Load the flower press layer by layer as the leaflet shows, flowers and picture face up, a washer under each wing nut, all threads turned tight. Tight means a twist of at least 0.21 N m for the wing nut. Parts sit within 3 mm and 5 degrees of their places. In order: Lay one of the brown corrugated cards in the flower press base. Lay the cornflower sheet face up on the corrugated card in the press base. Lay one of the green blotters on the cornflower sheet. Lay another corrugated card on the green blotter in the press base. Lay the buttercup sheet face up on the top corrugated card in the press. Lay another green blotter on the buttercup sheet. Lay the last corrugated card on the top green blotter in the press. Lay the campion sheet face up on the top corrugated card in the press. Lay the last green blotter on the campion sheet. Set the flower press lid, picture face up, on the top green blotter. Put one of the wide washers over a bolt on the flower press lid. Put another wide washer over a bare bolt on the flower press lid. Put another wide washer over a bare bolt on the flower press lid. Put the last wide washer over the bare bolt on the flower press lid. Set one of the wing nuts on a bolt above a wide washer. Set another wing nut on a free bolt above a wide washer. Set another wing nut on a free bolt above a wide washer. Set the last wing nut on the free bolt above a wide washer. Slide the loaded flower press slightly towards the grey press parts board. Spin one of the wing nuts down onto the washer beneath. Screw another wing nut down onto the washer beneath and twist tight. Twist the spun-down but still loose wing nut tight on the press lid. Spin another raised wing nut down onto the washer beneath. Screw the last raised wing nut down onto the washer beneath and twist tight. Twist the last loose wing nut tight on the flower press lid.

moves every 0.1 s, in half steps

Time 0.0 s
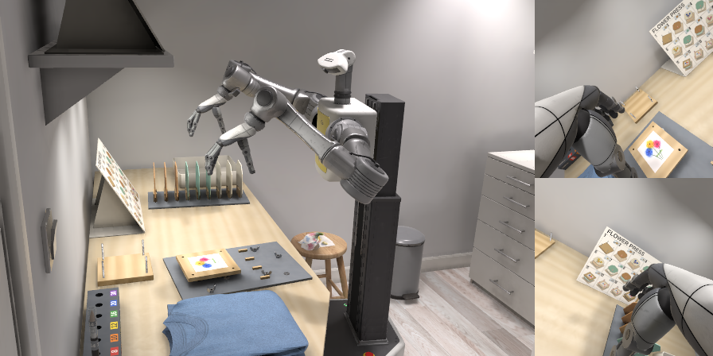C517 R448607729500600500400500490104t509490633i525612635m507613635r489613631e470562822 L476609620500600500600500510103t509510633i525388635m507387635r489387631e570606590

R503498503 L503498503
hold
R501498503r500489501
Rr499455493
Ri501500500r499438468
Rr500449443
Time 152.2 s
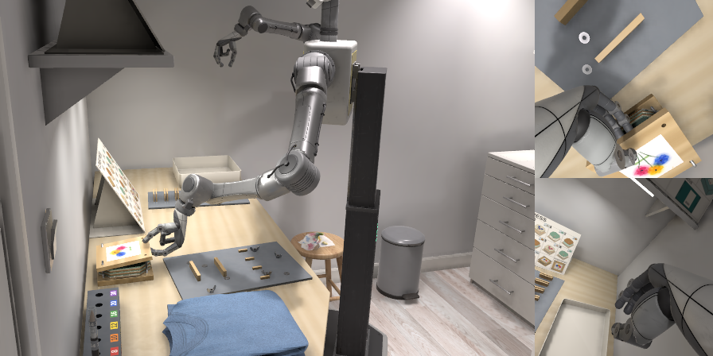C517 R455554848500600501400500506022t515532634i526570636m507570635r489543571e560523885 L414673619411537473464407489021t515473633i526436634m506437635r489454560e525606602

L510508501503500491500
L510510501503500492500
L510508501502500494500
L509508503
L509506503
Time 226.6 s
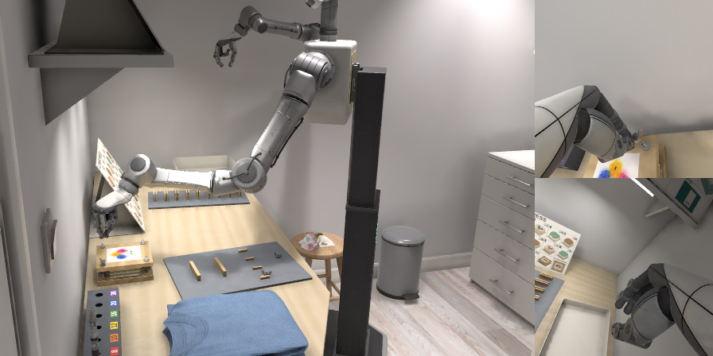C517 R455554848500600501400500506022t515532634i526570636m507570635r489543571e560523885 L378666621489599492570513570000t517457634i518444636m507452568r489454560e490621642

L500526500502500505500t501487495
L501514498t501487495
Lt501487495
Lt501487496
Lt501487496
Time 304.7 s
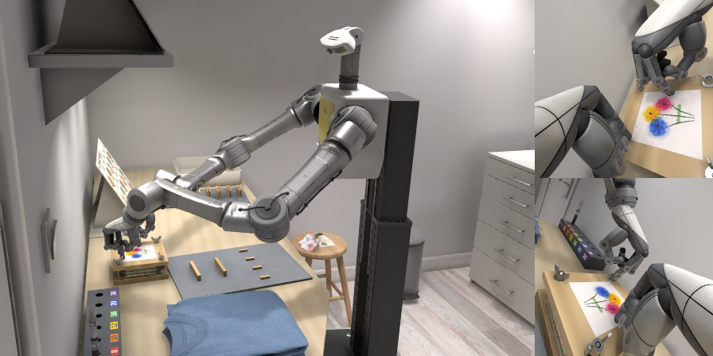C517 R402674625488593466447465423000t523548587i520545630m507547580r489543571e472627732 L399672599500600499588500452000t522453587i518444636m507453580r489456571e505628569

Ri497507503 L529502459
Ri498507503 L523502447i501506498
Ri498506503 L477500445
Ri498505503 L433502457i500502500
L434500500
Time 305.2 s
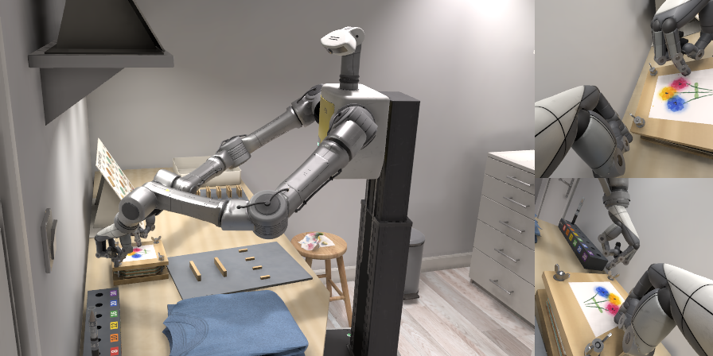C517 R402674625488593466447465423000t523548587i520544630m507547580r489543571e472627732 L395672586500600500588500452000t522453587i519449634m507453580r489456571e504624568

Ri499502502 L461500539i500499500
Ri499502501 L485500548
L497500539
L508502532i500498501
Ri499503501 L515502529e511508493
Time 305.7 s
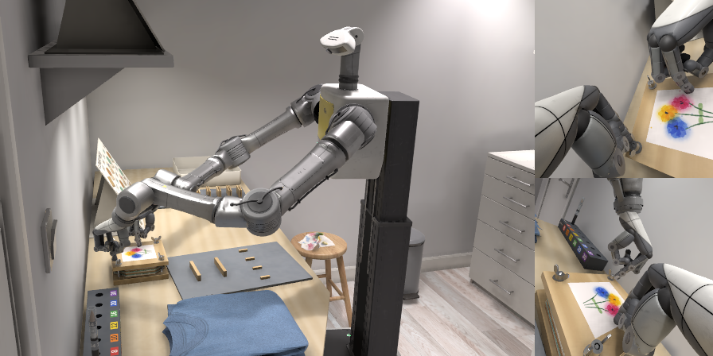C517 R402674625488593466447465423000t523548587i520542630m507547580r489543571e472627732 L393672596500600499588500452000t522453587i519449634m507453580r489456571e500625573

L525502524i499498501
L534502512
Ri499503502 L534504495
Ri499502501 L527502478i500502499
Ri499501501 L529502461
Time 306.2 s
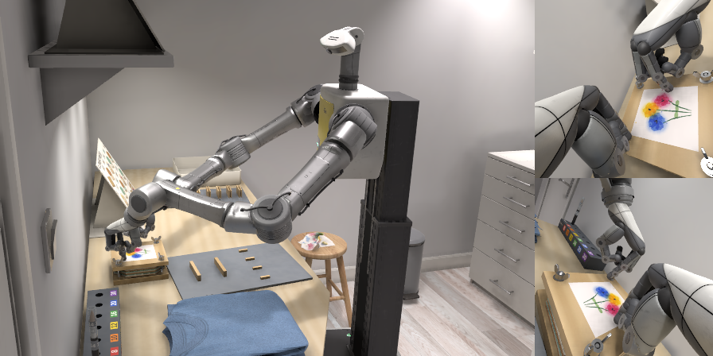C517 R402674625488593466447465423000t523548587i520543630m507547580r489543571e472627732 L401672596500600499588500452000t522453587i518444636m507453580r489456571e507627567

L523502447i501506498
Ri499500501 L479500446
L432502459i500502500
L434500502
Ri499502500 L461500539i500499500
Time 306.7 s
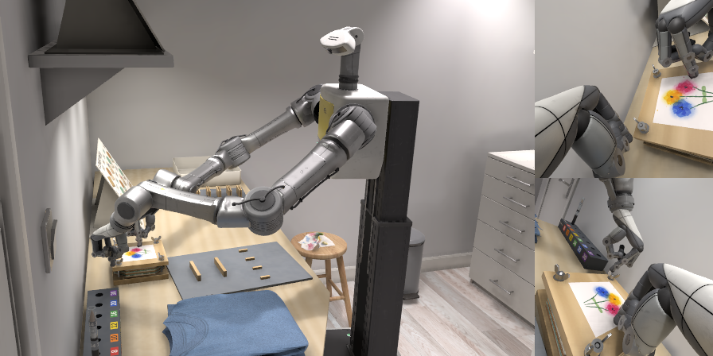C517 R402674625488593466447465423000t522546587i520542631m507547580r489543571e472627733 L393672589500600500588500452000t522453587i519450634m507453580r489456571e501622569

Ri499504501 L483500547
Ri499502501 L496500541
Ri499502501 L508502532i500498501
L517504529
L526502522i499498501
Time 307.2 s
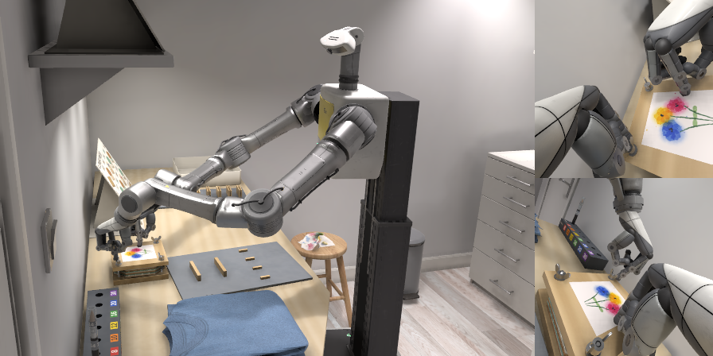C517 R403674625488593466447466423000t522545587i520543631m507547580r489543571e472627733 L393672597500600499588500452000t522453587i519448635m507453580r489456571e501625572

Ri499503501 L532502511
Ri499504501 L530504494
Ri499504501 L527504478i500502499
Ri498505502 L529504459
Ri498506502 L523504447
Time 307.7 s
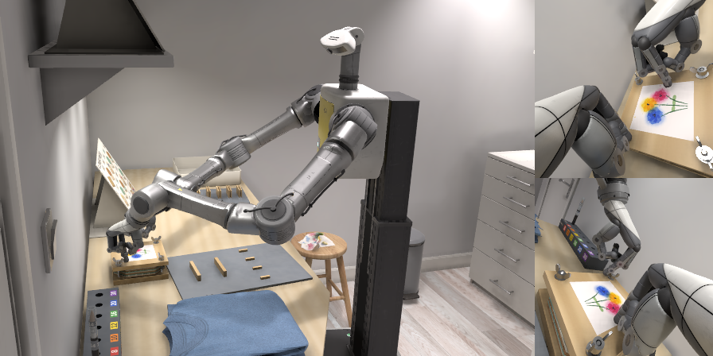C517 R403674626488593466447465423000t522546587i520544632m507547580r489543571e472627733 L402672595500600499588500452000t522453587i518446635m507453580r489456571e508628566

Ri498507502 L477502445
L434502453i500502500
Ri498508503 L443500475
Ri497510503
hold
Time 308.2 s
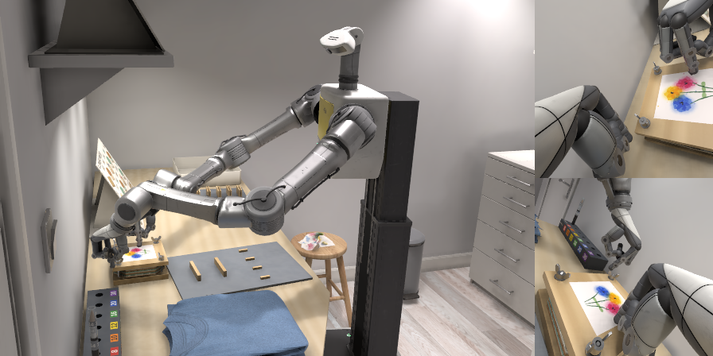C517 R403674626488593466447465423000t522546587i520545632m507547580r489543571e472627733 L394672586500600500588500452000t522453587i519448634m507453580r489456571e502622568

Ri497511504
Ri497512504 L495504502
L486504522
Ri496513504 L480502544
Ri496515505 L484502550
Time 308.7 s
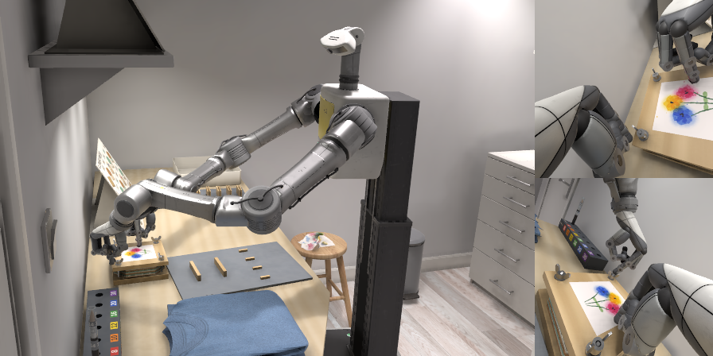C517 R403674625488593466447465423000t522547587i520545632m507547580r489543571e472627733 L392672592500600500588500452000t522453587i519448634m507453580r489456571e500623571

Ri496516505 L496502541
Ri496517505 L508502532
Ri495518505 L516504527
Ri495519505 L525504519
Ri495521505 L531504509
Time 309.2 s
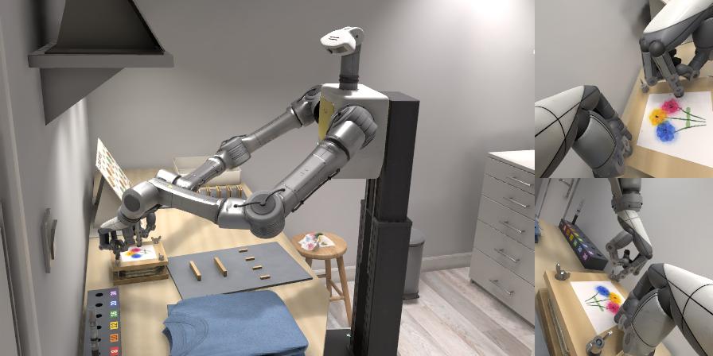C517 R403674626488593466447465423000t522547587i519546633m507547580r489543571e472627733 L396672599500600499588500452000t522453587i518446635m507453580r489456571e502626571

Ri495523505 L530504494
L528504476
Ri494523505 L528504457
Ri495520505 L524504445i501504499
Ri495521504 L478502443
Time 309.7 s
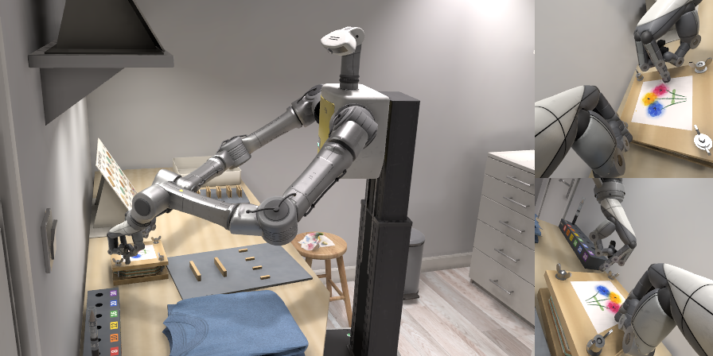C517 R403674626488593466447465423000t522547587i519549633m507547580r489543571e472627733 L403672590500600499588500452000t522453587i519449634m507453580r489456571e510628564

Ri495523505 L431502456
Ri494523505 L432502499i500499500
Ri494524505 L461502537
Ri495523505 L484502545
Ri495522505 L495502538i499498501
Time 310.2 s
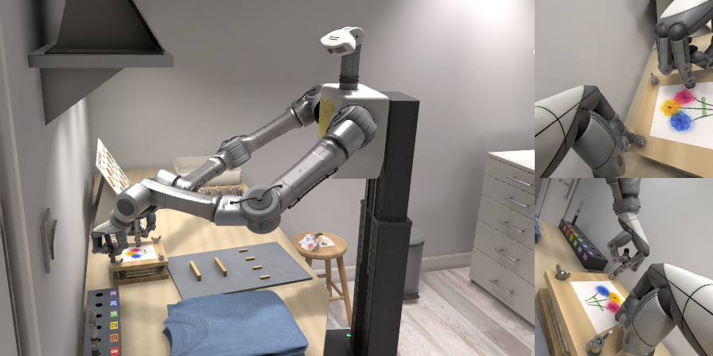C517 R403674626488593466447465423000t522548587i519550633m507547580r489543571e472627733 L392672594500600499588500452000t522453587i519451634m507453580r489456571e499623572

Ri495522505 L506504532i499498501
Ri494524505 L515504529
Ri494523505 L524504521i500499500
Ri495521505 L531504509
Ri495519503 L531504492i500499500
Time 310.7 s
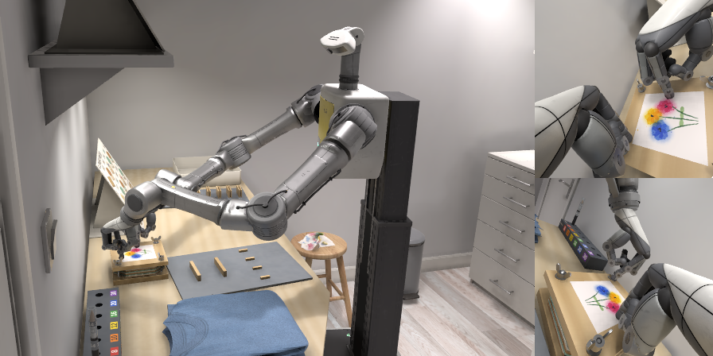C517 R403674626488593466447465423000t522548587i518554635m507547580r489543571e472627733 L398672599500600499588500452000t522453587i519449634m507453580r489456571e503627570

L528504476
Ri496516503 L527504459i499497501
Ri496514504 L523504447i499497501
Ri496513504 L477502445
Ri497511503 L433502457i500501500
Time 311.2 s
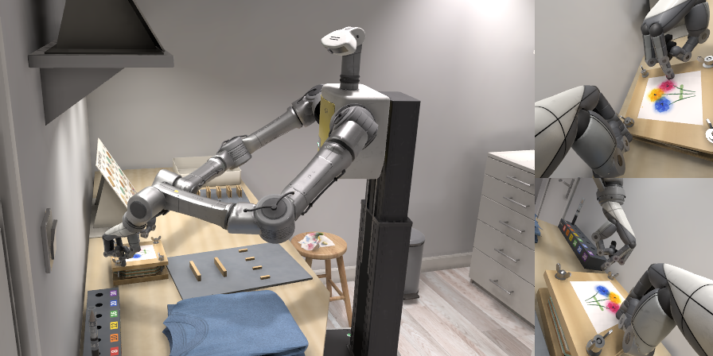C517 R403674626488593466447465423000t522548587i518554635m507547580r489543571e472627733 L401672589500600500588500452000t522453587i518448635m507453580r489456571e508626565

Ri497510502 L433502497
Ri497509502 L461502537
L483500547
Ri498507503 L497500539
Ri498505502 L507502534
